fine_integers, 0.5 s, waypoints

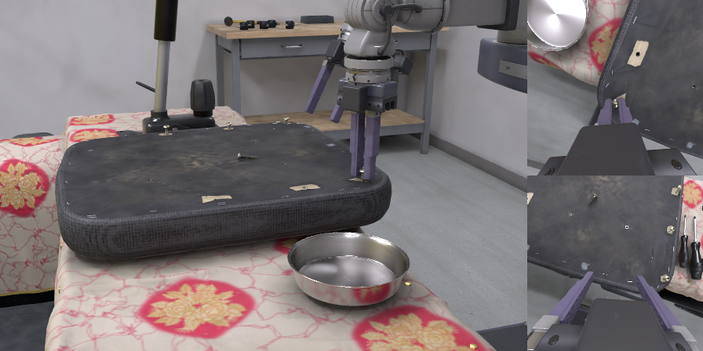R 596 -55 117, 46 10 -88, 21 -98 0, 80. L 638 228 89, 0 0 -100, 50 -87 0, 12. Camera 1019 1029 378, -25 -91 -32, -96 27 -1
59590,-5480,11709,-29840,-3153,-7419,8000,63822,22812,8933,30319,8143,41,1167

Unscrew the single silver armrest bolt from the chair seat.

59624,-5466,11700,-29844,-3153,-7405,8000,63765,22719,8953,21314,23109,24,902
